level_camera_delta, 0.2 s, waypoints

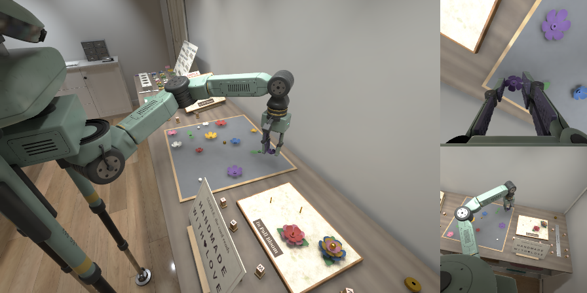R 175 456 608, 0 100 0, -81 0 59, 33. Base. Camera 1406, -2 58 81, 100 4 0

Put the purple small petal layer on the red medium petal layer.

R500500442500489500499 B500500500
